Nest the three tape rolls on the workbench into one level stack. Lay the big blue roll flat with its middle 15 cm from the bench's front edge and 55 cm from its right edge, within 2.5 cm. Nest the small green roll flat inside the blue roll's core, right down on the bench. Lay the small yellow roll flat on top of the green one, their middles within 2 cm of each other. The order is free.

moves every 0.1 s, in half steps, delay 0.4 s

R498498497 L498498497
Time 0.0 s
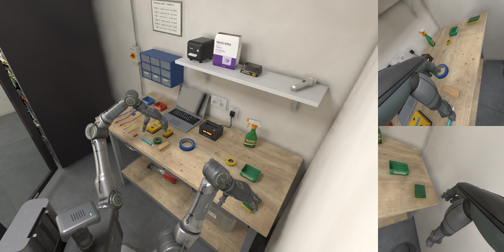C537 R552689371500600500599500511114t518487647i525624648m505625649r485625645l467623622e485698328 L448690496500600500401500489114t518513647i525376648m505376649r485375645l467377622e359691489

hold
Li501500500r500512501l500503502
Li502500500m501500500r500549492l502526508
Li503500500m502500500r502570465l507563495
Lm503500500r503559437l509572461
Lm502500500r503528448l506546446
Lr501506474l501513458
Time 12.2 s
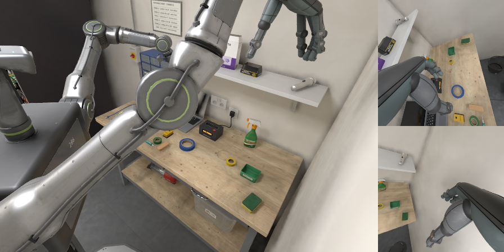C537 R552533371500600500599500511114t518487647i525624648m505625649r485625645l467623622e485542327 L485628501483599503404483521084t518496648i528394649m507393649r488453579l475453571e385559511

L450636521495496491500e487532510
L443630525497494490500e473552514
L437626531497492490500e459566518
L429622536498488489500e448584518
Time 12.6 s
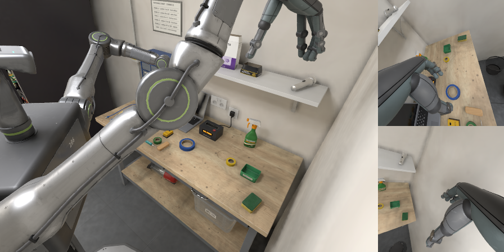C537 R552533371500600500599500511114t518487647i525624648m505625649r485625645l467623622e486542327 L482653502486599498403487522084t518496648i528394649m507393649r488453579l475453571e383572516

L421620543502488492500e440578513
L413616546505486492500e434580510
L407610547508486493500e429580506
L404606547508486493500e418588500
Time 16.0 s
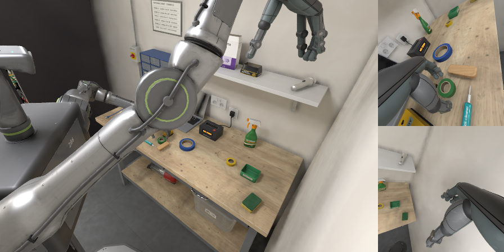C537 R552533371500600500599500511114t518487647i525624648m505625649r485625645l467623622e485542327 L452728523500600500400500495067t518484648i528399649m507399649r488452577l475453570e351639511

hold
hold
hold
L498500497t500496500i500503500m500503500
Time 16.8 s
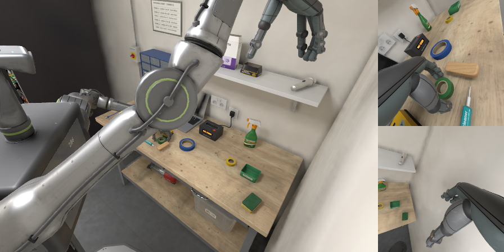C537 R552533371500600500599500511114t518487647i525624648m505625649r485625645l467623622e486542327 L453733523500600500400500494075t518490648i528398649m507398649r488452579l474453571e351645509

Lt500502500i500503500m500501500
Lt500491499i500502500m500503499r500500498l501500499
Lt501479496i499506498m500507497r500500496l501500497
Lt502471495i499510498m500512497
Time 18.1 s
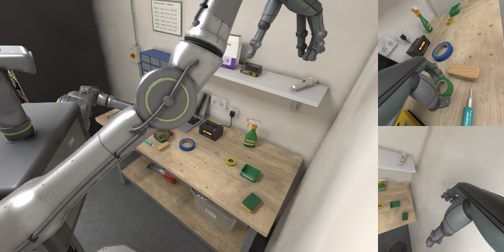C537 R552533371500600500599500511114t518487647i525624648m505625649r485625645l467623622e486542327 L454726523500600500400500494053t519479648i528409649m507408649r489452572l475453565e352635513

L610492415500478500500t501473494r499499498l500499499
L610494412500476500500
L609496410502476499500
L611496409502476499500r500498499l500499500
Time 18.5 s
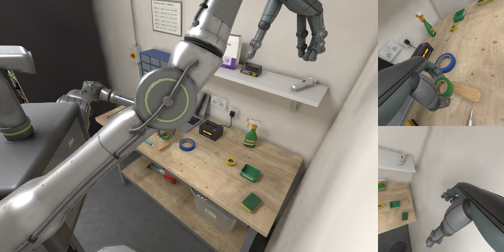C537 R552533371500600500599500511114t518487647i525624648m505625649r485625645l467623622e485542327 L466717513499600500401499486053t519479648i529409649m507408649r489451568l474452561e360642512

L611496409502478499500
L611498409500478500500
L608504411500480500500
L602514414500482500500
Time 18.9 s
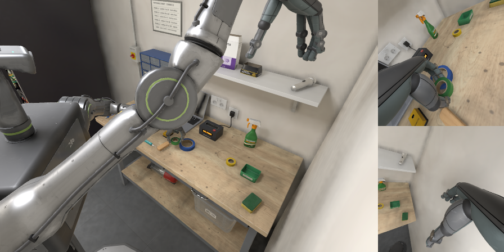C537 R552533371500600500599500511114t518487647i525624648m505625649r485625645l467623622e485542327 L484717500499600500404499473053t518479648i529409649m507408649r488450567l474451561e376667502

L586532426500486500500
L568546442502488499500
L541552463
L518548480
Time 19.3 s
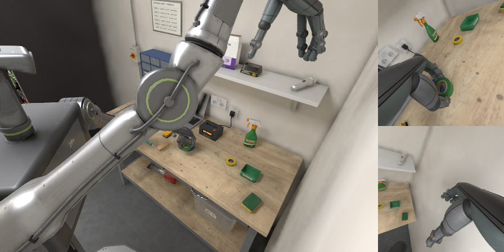C537 R552533371500600500599500511114t518487647i525624648m505625649r485625645l467623622e485542327 L500717488499600500407499463053t518479648i529409649m507408649r488449566l474450560e392683490

L504532491
L498516497
hold
hold
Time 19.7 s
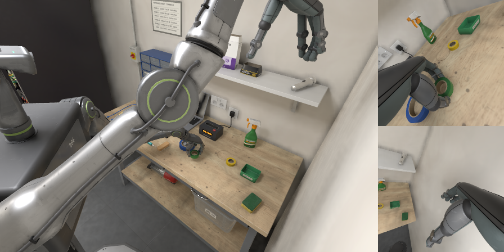C537 R552533371500600500599500511114t518487647i525624648m505625649r485625645l467623622e485542328 L513725477499600500410499456053t518479648i529409649m507408649r488449566l474450560e407695471

hold
L499510498
L499524498
L499532498
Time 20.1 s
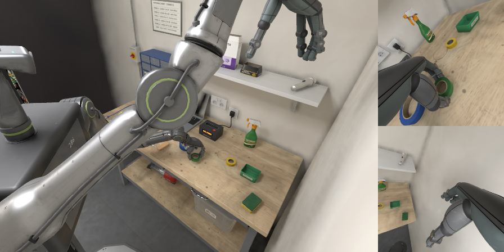C537 R552533371500600500599500511114t518487647i525624648m505625649r485625645l467623622e485542328 L513728477499600500410499456053t518479648i529409649m507408649r488449566l474450560e406696470

L499528498
L499518498
hold
hold
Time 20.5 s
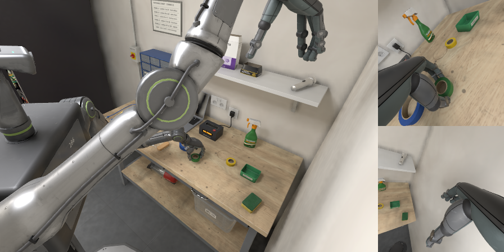C537 R552533371500600500599500511114t518487647i525624648m505625649r485625645l467623622e485542328 L513730477499600500410500456053t518479648i529409649m507408649r488449566l474450560e406697468

hold
L498494497t501479496i498511498m500511497
Lt500493499i499504499m500504499
L499492498t500501500i500499500m500499500
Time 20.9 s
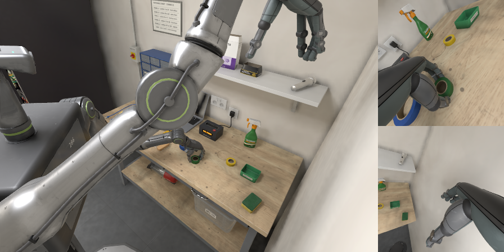C537 R552533371500600500599500511114t518487647i525624648m505625649r485625645l467623622e485542328 L513734477500600500410500456053t518479648i529409649m507408649r488449566l474450560e405698467

L499492498
Li500499500m500499500
Lt500500499i500499500m500499500
Lt500502500i500497500m500497500
Lt500507500i500493500m500493500r500502503l501502502
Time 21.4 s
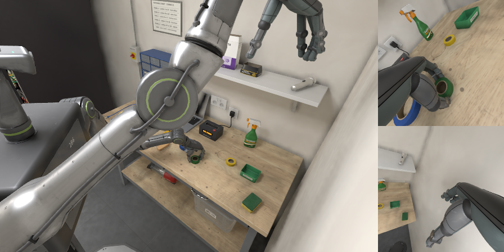C537 R552533371500600500599500511114t518487647i525624648m505625649r485625645l467623622e485542328 L513733477500600500410500456057t518482648i528407649m507407649r488449566l474450560e405698468

Lt500510500i500491500m500491500r500501505l500501503
Lt500511500i500490500m500490500r500503505l501502507
Li500493500m500493500r500501506l500500505
Lm500497500l500501503
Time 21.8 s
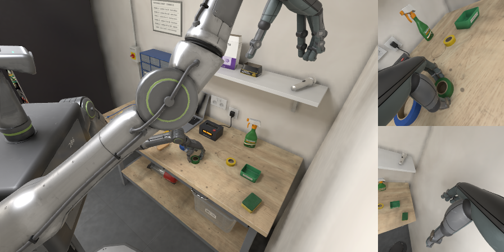C537 R552533371500600500599500511114t518487647i525624648m505625649r485625645l467623622e485542328 L513733477500600500410500456063t518484648i528404649m507403649r488449567l474450561e405698468

Lr500499504l500500502
L496486498r500500502
L496464498r500500502l501500502
L508434498r500500502
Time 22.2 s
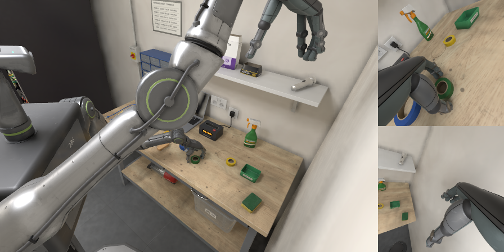C537 R552533371500600500599500511114t518487647i525624648m505625649r485625645l467623622e485542328 L513733477500600500410500456083t518494648i528394649m507394649r488452574l474452567e405698468

L528410497r500501502
L560410494l500501501
L594430492500500500500
L620458490
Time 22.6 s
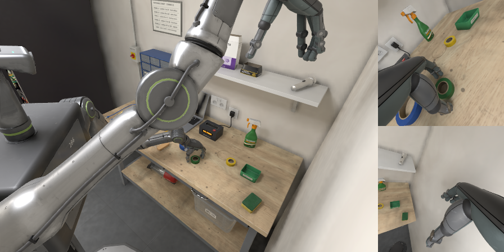C537 R552533371500600500599500511114t518487647i525624648m505625649r485625645l467623622e485542328 L513729477500600500410500456084t518495648i528394649m507393649r488451577l474452569e406697469

L635478488l501500501
L641488489
L643492488
L641496489
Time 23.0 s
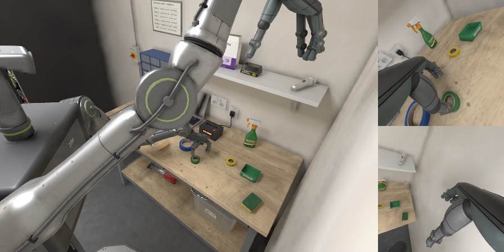C537 R552533371500600500599500511114t518487647i525624648m505625649r485625645l467623622e485542328 L525717476500600500410500456084t518495648i528394649m507393649r488452578l474453570e421692470

L640500488
L629510489
L615520489
L586532492
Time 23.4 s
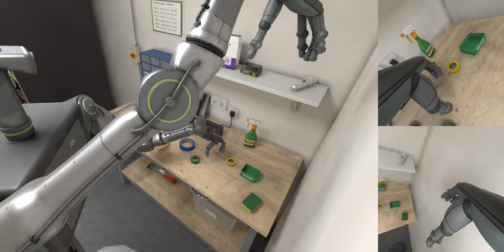C537 R552533371500600500599500511114t518487647i525624648m505625649r485625645l467623622e485542328 L548716475499600499410499456084t518495648i528394649m507393649r488452578l475453571e442685463

L552538494
L523534495
L503522498
hold
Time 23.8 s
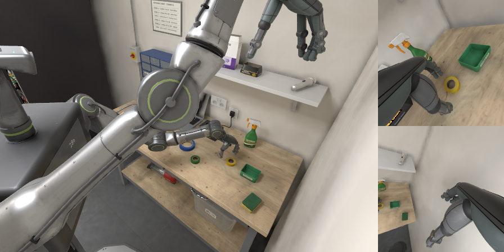C537 R552533371500600500599500511114t518487647i525624648m505625649r485625645l467623622e485542328 L566718474499600499410498456084t518495648i528394649m507393649r488452578l475453571e456678457

L496502498
hold
hold
hold
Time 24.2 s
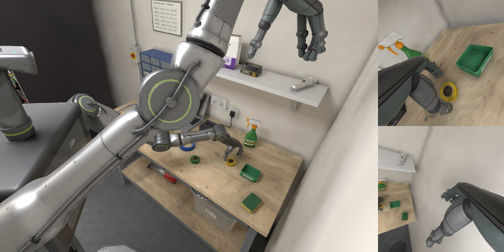C537 R552533371500600500599500511114t518487647i525624648m505625649r485625645l467623622e485542328 L571724473499600500410499456084t518495648i528394649m507393649r488452578l475453571e462675454

hold
L496518498t500497500i500502500m500502500
L495538496i500501500m500501500
L495552496t500491500i500504500m500504499r500500499l500500499
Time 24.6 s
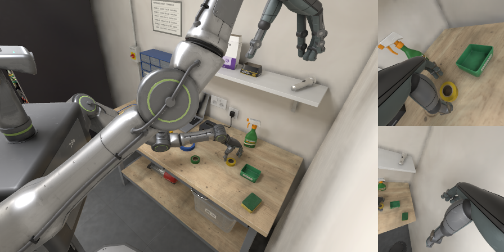C537 R552533371500600500599500511114t518487647i525624648m505625649r485625645l467623622e485542328 L571724473500600500410500456084t518495648i528394649m507393649r488452578l475453571e461675453

L496546498t500498500i500502500m500501500r499500500l500501500
L496530498t500496500i500503500m500502500
L497514499501498497500t500502500i500501500r500500501l500500501
hold
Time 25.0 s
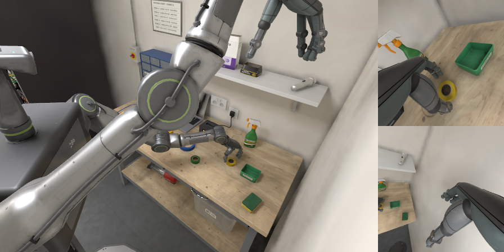C537 R552533371500600500599500511114t518487647i525624648m505625649r485625645l467623622e485542328 L571727473500600500410500456080t518493648i528395649m507395649r488452578l475453571e461675453

hold
hold
hold
L498498497501502502500t500496500i500504500m500503500
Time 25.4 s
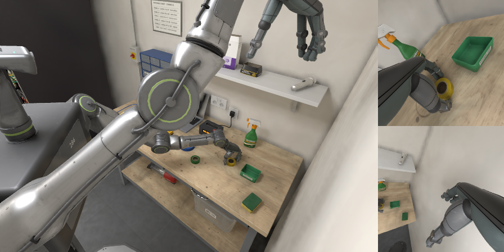C537 R552533371500600500599500511114t518487647i525624648m505625649r485625645l467623622e485542328 L571733473500600500410500456075t518490648i528398649m507397649r488452579l474454571e461676451

L495500496t500492500i500507500m500507500
Lt500489500i500510500m500510500
Lt500489500i500511500m500511500
Lt500490500i500511500m500511500
Lt500498500i500501500m500501500l500500499
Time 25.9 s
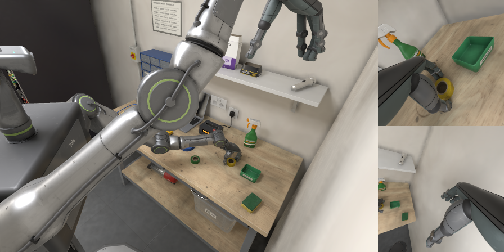C537 R552533371500600500599500511114t518487647i525624648m505625649r485625645l467623622e485542328 L571733473500600500410500456069t518487648i528401649m507400649r488452579l474454571e461676451

Lt501486498i499504499m500504498r500499497l500500497
Lt502475495i498509498m500508497r500500496l501500497
L499484498t502473495i498512498m500511497l501499497
L499462498t502473494i499515498m500514497r500500497l501499497
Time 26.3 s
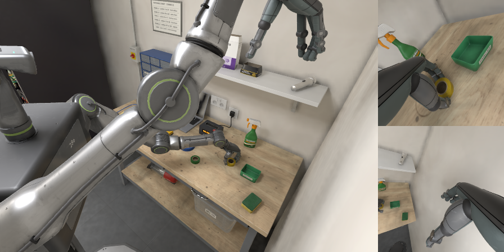C537 R552533371500600500599500511114t518487647i525624648m505625649r485625645l467623622e485542328 L571733473500600500410500456055t518482648i529409650m507409650r488452579l474453571e461677451

L487434498i499516498r500500497l501499497
L469408500r500500497l501499497
L436408502r500500497l500499497
L404426504t502473494r500499497l500500497
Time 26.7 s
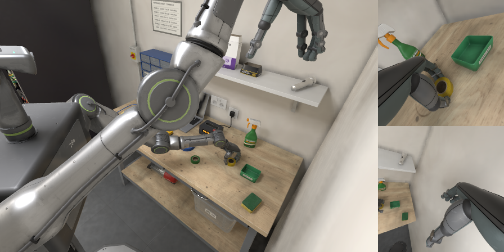C537 R552533371500600500599500511114t518487647i525624648m505625649r485625645l467623622e485542328 L571732473500600500410500456054t518479648i528408649m507408649r488452575l475453567e461676452

L377454505498500501500
L361476507r500499497l500499498
L356490506
L354496507
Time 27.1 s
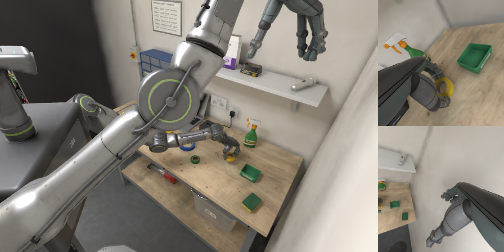C537 R552533371500600500599500511114t518487647i525624648m505625649r485625645l467623622e485542328 L566720473500600501410501456053t518480648i529409649m508408649r489452571l475452564e458678455

L354500507r499499498l500499499
L354502507
L363508506
L378516504r500498499
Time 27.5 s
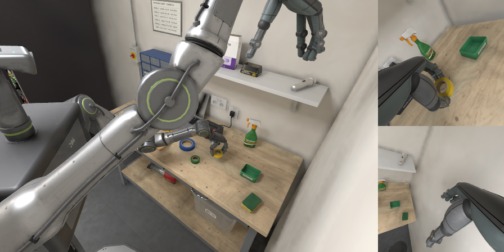C537 R552533371500600500599500511114t518487647i525624648m505625649r485625645l467623622e485542328 L545716475501600501410501456053t518480648i529409649m508408649r489451568l474451562e441687463

L406524503
L437534501
L467530499
L486520499
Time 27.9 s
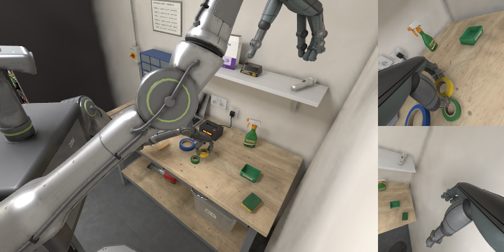C537 R552533371500600500599500511114t518487647i525624648m505625649r485625645l467623622e485542328 L523717476501600501410501456053t518480648i529409649m508408649r488450567l474450561e420692470

hold
hold
L496498498
hold
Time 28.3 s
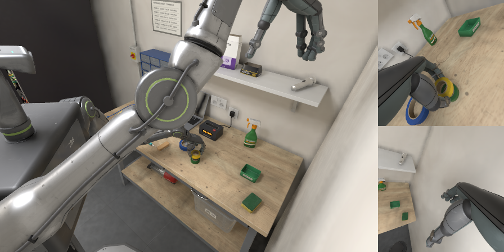C537 R552533371500600500599500511114t518487647i525624648m505625649r485625645l467623622e485542328 L513722477500600500410500456053t518480648i529409649m508408649r488449566l474450561e407694473

hold
hold
hold
L501508497
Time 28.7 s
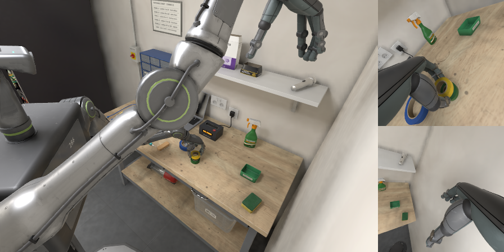C537 R552533371500600500599500511114t518487647i525624648m505625649r485625645l467623622e485542328 L513723477500600500410500456053t518480648i529409649m508408649r488449566l474450561e407695473

L501518497
L500526496
L498528497
L498524497
L498518497
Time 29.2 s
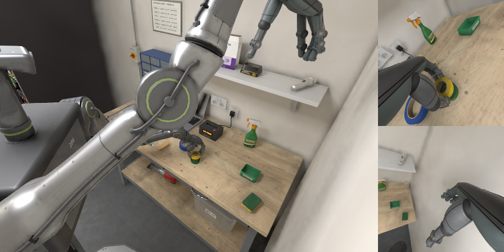C537 R552533371500600500599500511114t518487647i525624648m505625649r485625645l467623622e485542328 L513724477500600500410500456053t518480648i529409649m508408649r488449566l474450561e407695472

hold
L499502498
hold
hold
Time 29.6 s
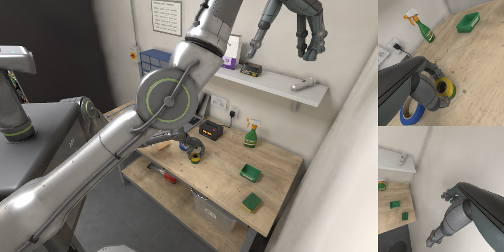C537 R552533371500600500599500511114t518487647i525624648m505625649r485625645l467623622e485542328 L513728477500600500410500456053t518480648i529409649m508408649r488449566l474450561e406697470

L497496499t502479496i498511498m500510498
Lt501493499i499504499m500503499
L498494497t500501500i500499500m500499500
L498494497
Li500499500m500499500
Lt500501500i500499500m500499500
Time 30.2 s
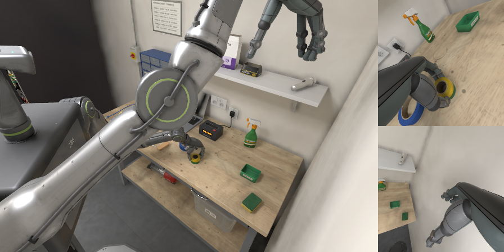C537 R552533371500600500599500511114t518487647i525624648m505625649r485625645l467623622e485542328 L513729477500600500410500456054t518480648i528408649m508408649r488449566l474450561e406697470

Lt500502500i500497500m500497500
L499496498t500507500i500494500m500493500r500502503l500502502
Lt500509500i500492500m500491500r500501504l500501503
Lt500510500i500490500m500490500r500503505l501502507
